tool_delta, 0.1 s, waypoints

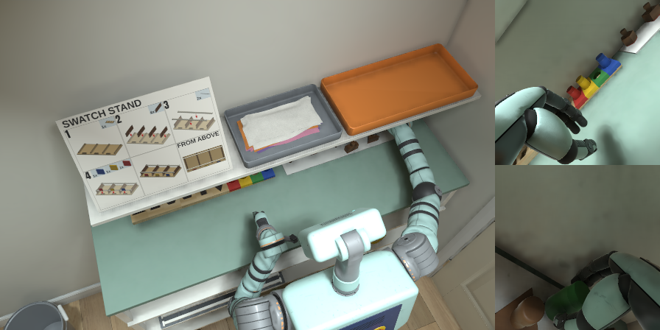R 488 1406 1055, -1 99 15, -3 -15 99, 39, tips 12 13 104, 17 65 105, 3 65 105. L -8 1346 590, -9 97 23, 34 24 -91, 18, tips 13 -24 104, 18 -54 105, 3 -55 105. Base. Camera 1449, -3 85 53, 100 4 0

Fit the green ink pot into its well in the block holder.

R500500500501500499491t500505500i500495500m500496500 L500500500499500500499t500500500m500500500 B500500500
